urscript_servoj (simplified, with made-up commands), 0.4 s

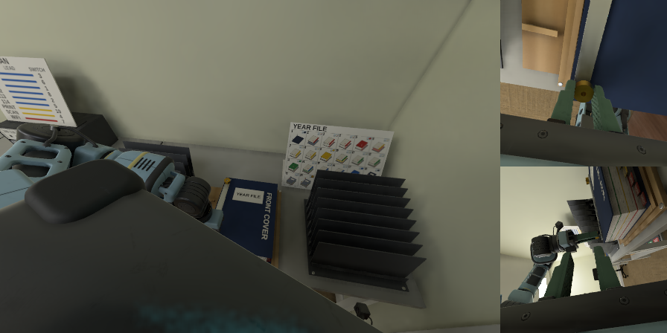R joints -11 24 -26 117 102 -40 -5, 247 -15 146, 29 96 -2, 2 -3 -100, 28. L joints 79 70 -105 136 57 -70 92, 257 284 114, 1 -2 -100, 34 -94 3, 23. Torso joints 503. Base. Head 30 45. Camera 102 40 681, 61 35 -71, 50 -87 0
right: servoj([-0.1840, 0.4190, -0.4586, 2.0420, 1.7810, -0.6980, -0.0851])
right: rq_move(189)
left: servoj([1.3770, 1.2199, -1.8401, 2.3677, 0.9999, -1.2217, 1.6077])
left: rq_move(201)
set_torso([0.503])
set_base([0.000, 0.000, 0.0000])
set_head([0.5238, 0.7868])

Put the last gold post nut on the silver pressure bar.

right: servoj([-0.1822, 0.4183, -0.4595, 2.0410, 1.7796, -0.6976, -0.0829])
left: servoj([1.4692, 1.2056, -1.9552, 2.3586, 0.9983, -1.1816, 0.6631])
left: rq_move(254)
set_base([0.000, 0.000, -0.0002])
